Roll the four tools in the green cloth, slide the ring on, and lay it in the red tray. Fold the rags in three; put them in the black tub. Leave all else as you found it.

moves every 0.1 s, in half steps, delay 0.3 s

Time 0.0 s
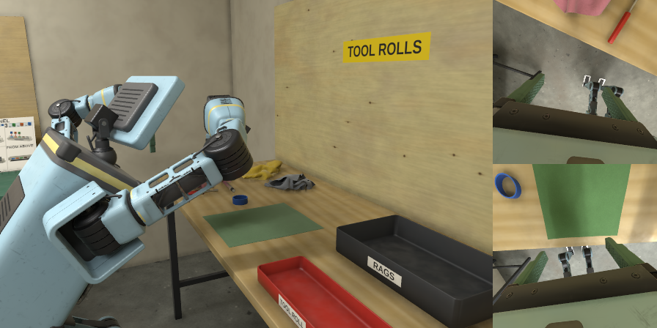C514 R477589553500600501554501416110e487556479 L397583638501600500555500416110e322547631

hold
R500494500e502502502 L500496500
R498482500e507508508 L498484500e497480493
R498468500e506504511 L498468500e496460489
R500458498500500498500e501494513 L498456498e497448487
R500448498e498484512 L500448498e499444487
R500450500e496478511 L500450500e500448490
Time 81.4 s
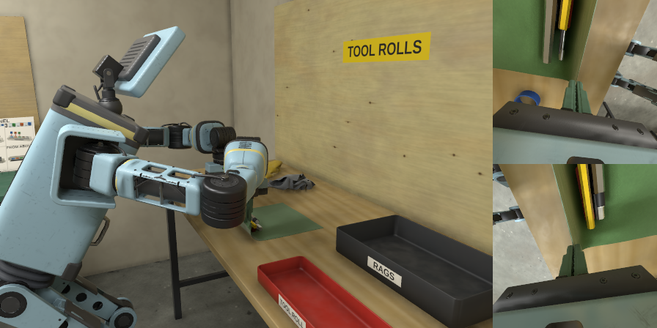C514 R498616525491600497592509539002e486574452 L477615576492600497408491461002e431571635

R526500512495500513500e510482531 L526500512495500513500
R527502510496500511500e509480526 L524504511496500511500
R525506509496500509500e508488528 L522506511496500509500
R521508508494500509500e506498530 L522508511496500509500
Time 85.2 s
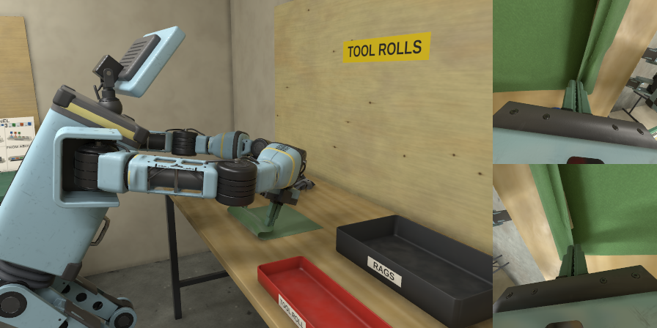C514 R512624532466593486585537536002e491571473 L493626583466593485415463463002e438575616

hold
R500500500500500502514
hold
hold
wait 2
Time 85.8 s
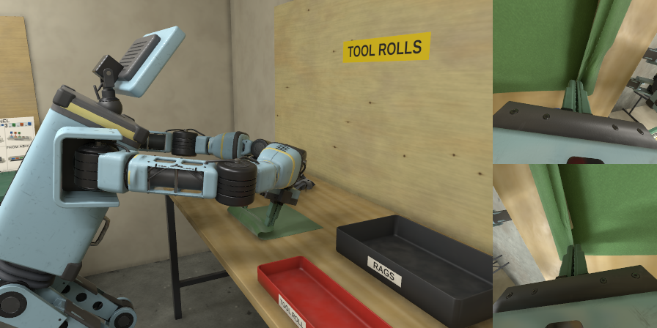C514 R512624532465593486585538536009e491571473 L493626583466593485415463463002e438575616

hold
R504494501500500498503
R505488503501500496506
R505482503501500494500
R505478503503500495513
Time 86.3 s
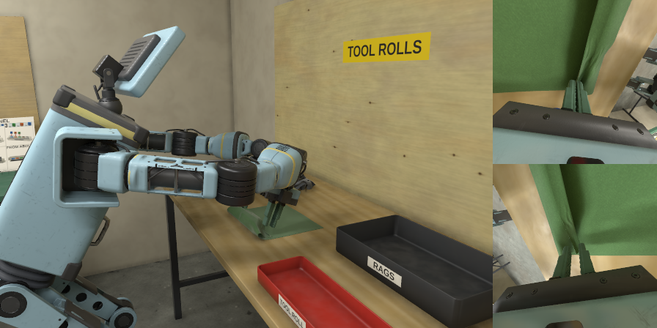C514 R512624531465593486585538536019e491571473 L493626583466593485415463463002e438575616

R501480506508500493500
R494482509512502492513
R487484512519504490500
R481484514525504489513
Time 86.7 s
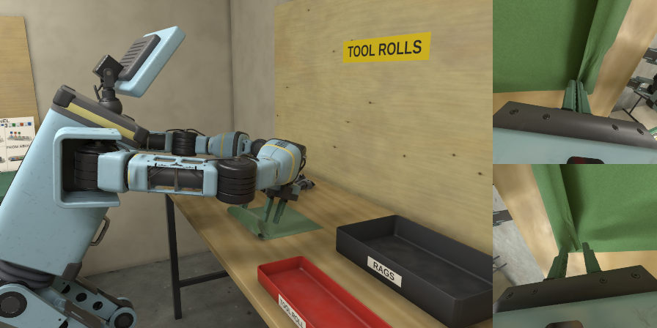C514 R513620532469594488587534537035e491569472 L493626583466593485415463463002e438575616

R476488517525504489500
R476492519525504489500
R476498519522502490500e491504463
R475502521520502492504e492504470
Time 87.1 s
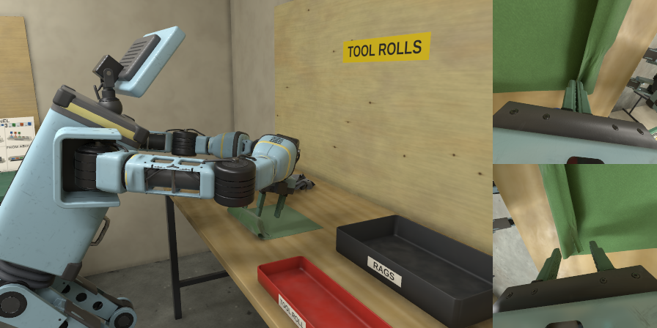C514 R510616535477597502590521539061e490570463 L493626583466593485415463463002e438575616

R475506523520502494500
R475508523517502495500
R480506518515500495500
R485502513513500497500
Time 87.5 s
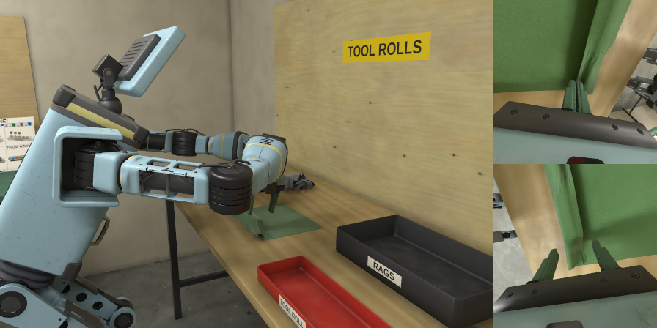C514 R505616540484597518592508539065e488571456 L493626583466593485415463463002e438575616

R492502509
R497500504502500498500
R500500500
hold
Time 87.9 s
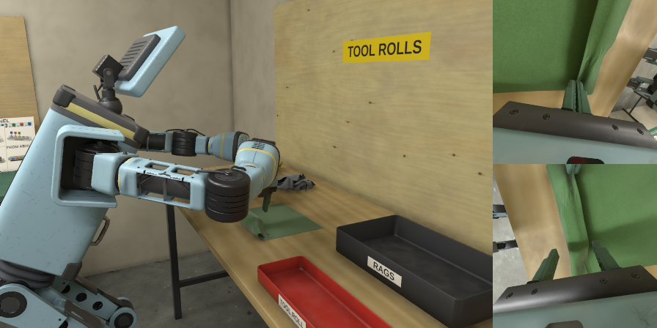C514 R501617543487595528592501539065e487573454 L493626583466593485415463463002e438575616

hold
hold
R500506500496500499495
R500514502491500496489
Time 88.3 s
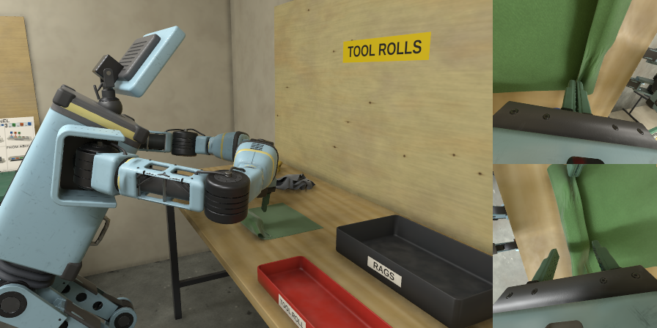C514 R501618544488595529592500539065e487573454 L493626583466593485415463463002e438575616

R499520504489500496500
R499522504491500496500
R500522502493500496500
R500520500495500497500
R500520500495500497500
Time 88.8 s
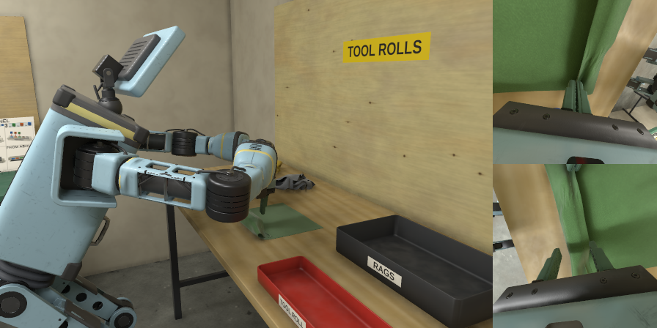C514 R501621544490597523592500539054e488574457 L493626583466593485415463463002e438575616

R498520502494500499497
R500518502496500499500
R500516500
R500512500498500500500
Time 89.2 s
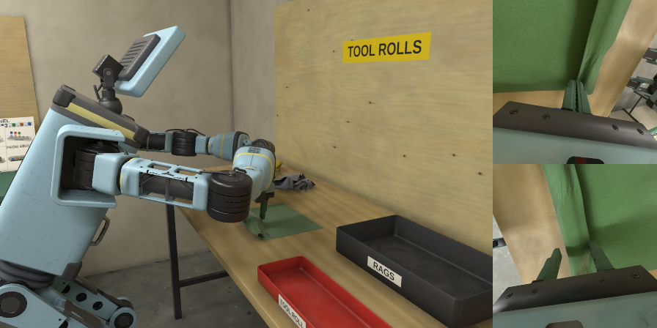C514 R501625544492598518592500539054e488575459 L493626583466593485415463463002e438575616

R500508500
hold
hold
hold
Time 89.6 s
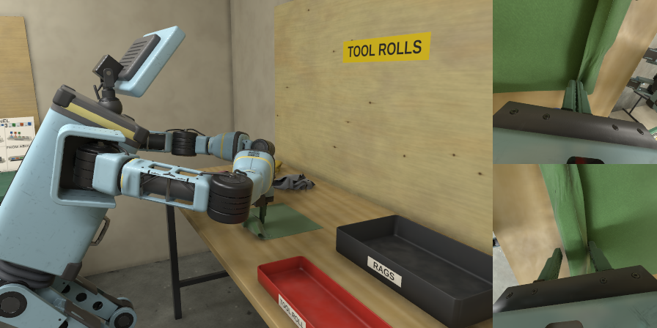C514 R501628544492598516592501539051e488576460 L493626583466593485415463463002e438575616

R500500500500500500497
R500502500
R500504500500500500496
R500506500500500500496
R500506500
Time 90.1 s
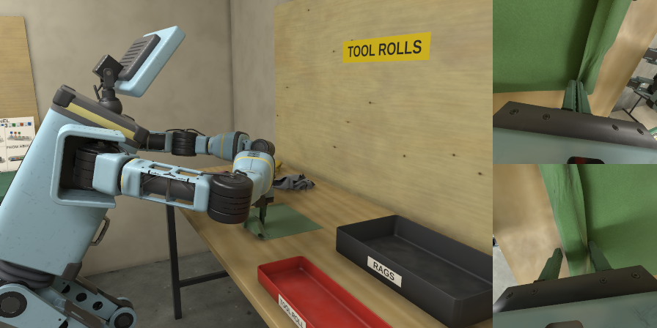C514 R501629544492598516592501539048e488576460 L493626583466593485415463463002e438575616

R500504500
R500504500500500500496
hold
hold
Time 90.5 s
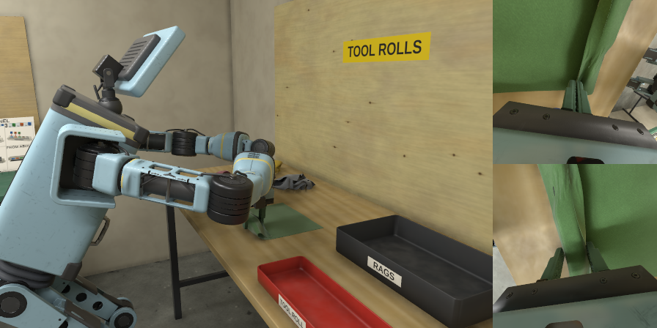C514 R501630544492598516592501539044e488577460 L493626583466593485415463463002e438575616

hold
R500500500500500500496
hold
R500500500500500500496
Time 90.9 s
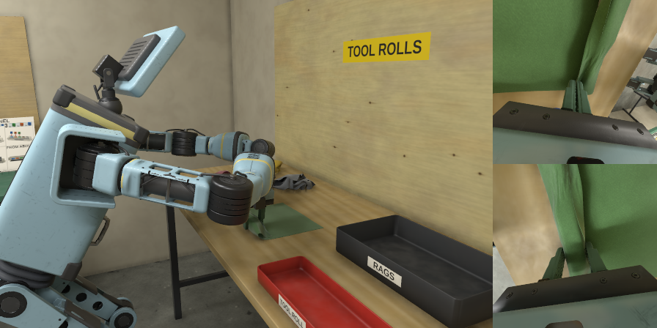C514 R501630544492598516592501539036e488577460 L493626583466593485415463463002e438575616

hold
hold
hold
R500502500500500500496
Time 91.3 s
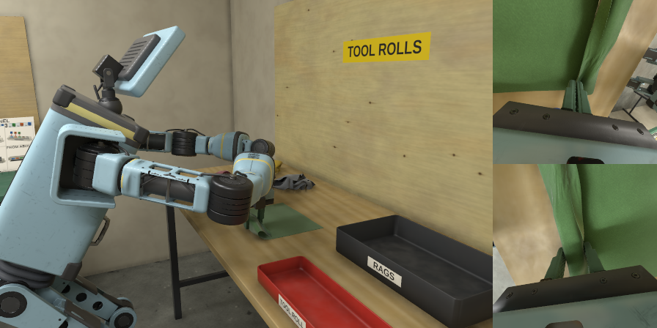C514 R501630544493598517592500539035e488577460 L493626583466593485415463463002e438575616

hold
hold
R498502500 L500500500500500500514
hold
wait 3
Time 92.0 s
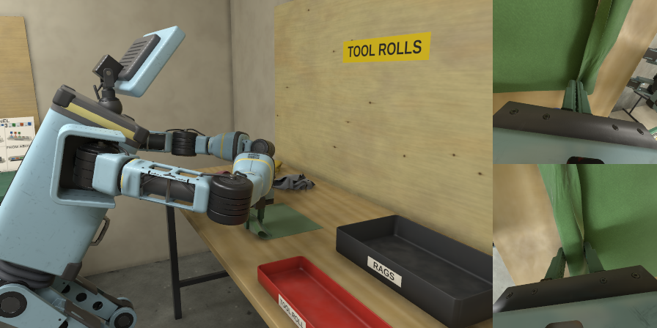C514 R500630544493598517592500539035e488577460 L493626583466593485415463463010e438575616

hold
L502494502500500500503
L505488503500500498506
L507482504501500496500
L505478503501500494512
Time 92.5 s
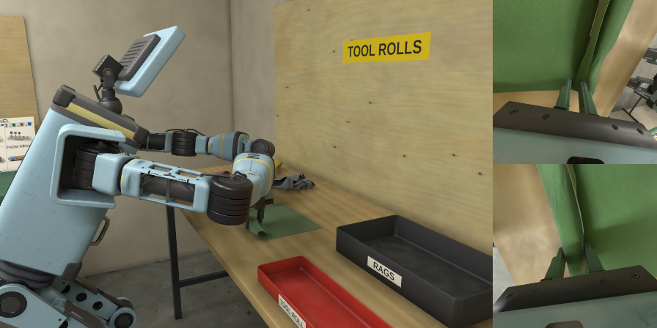C514 R500630544493598517592500539035e488577460 L493626583466593485415463463017e438574616

L504478499502500490500
L501478494503500486511
L499478487502498482500e490488539
Re502494500 L497480483501498478511
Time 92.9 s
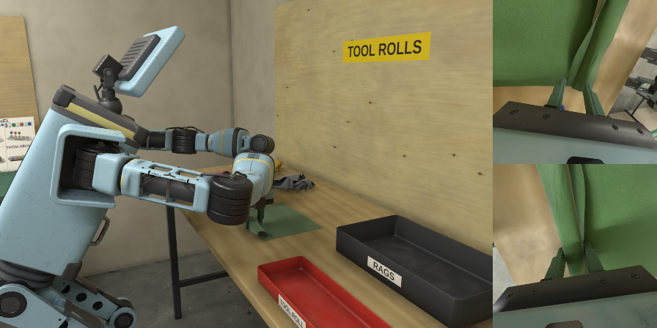C514 R500630544493598517592500539034e488577460 L494621583472595487413469463041e438572618

L496484481501498478500
L494488478498498479500
L495496473496498481500
L496502471493498482500
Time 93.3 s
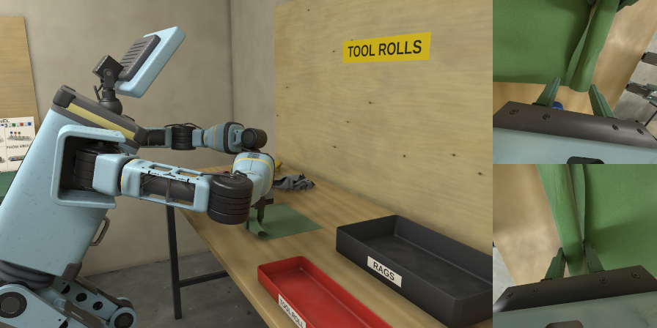C514 R500630544493598517592500539034e488576460 L493617580486598487409482462056e435571626

L494506468493498482500
L494508468493500482503
L496508471495500485500
L498506479496500489500
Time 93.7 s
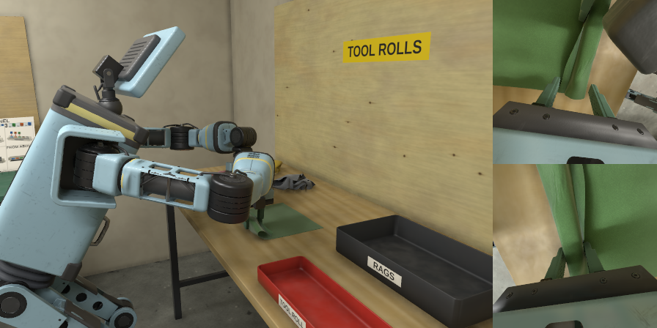C514 R500630544493598517592500539034e488576459 L492617574500599484408493461056e433573631

hold
hold
hold
hold
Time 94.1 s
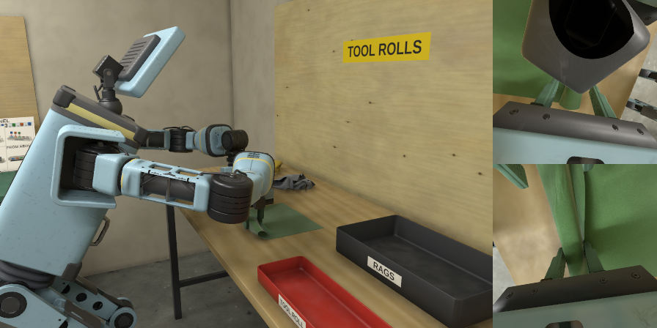C514 R500630544493598517592500539034e488576459 L491619569508598481408500461059e432575633

hold
L500506500500500500497
L500512500502500500495
L498516500
L498518500502500500500
L500518502
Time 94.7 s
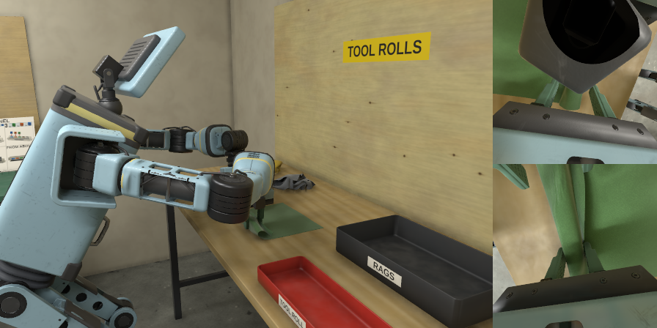C514 R500630544493598517592500539034e488576459 L491619569508598481408500461054e432575632

L500516500502500500500
L500516500
L500518500502500500497
L500516500502500500497
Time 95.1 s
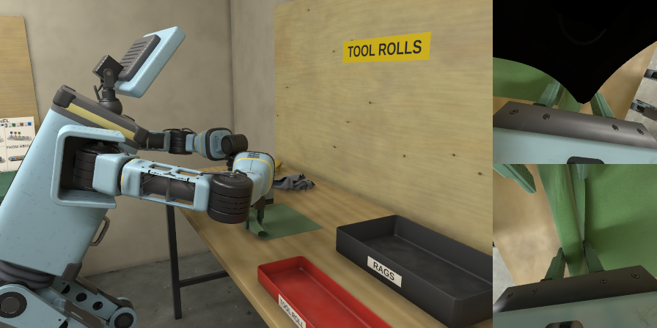C514 R500630544493598517592500539034e488576459 L491623569508598482408500461054e432577632

L500514500
L500512500
L500512500500500500497
L500508500
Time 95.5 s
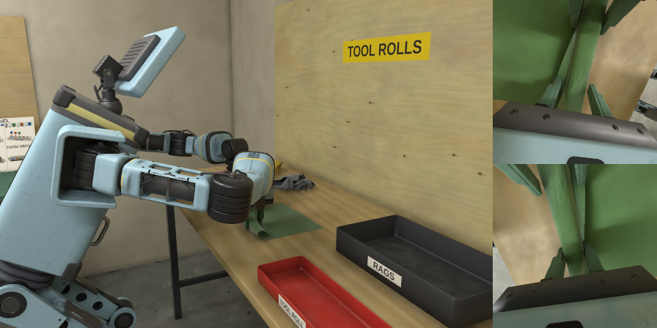C514 R500630544493598517592500539034e488576459 L491626569507598484408500461051e432579631

L500506500500500500495
L500504500
L500504500
hold
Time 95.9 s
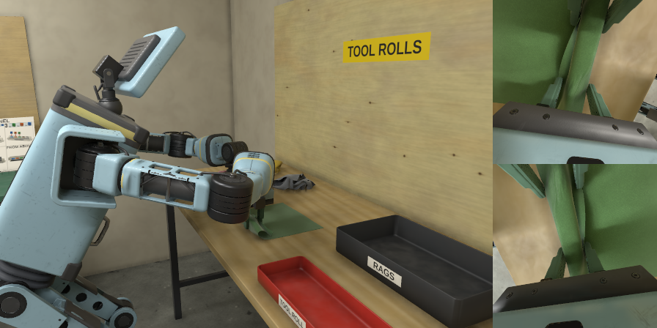C514 R500630544493598517592500539034e488576459 L491629569507598484408500461043e432580631

hold
hold
L500500500500500500497
L500500500500500500508
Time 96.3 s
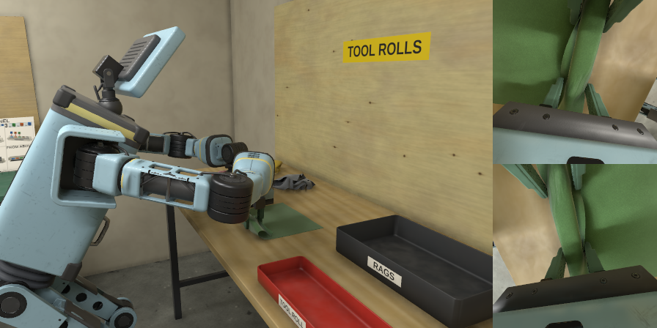C514 R500630544493598517592500539034e488576459 L491629569507598484408501461043e432580631

L500500500500500500497
hold
L500500500500500500497
hold
L500500500500500500497
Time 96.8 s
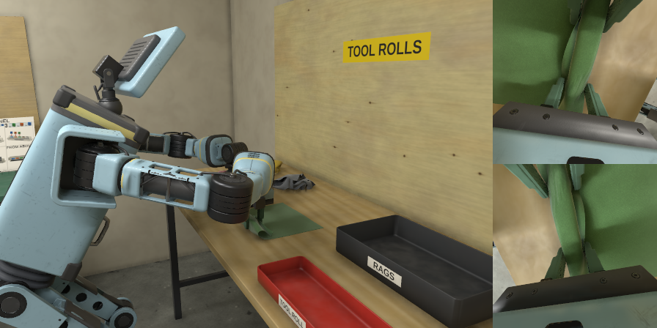C514 R500630544493598517592500539034e488576459 L491629569507598484408501461037e432580631

hold
L500500500500500500497
hold
R502502500500500500506
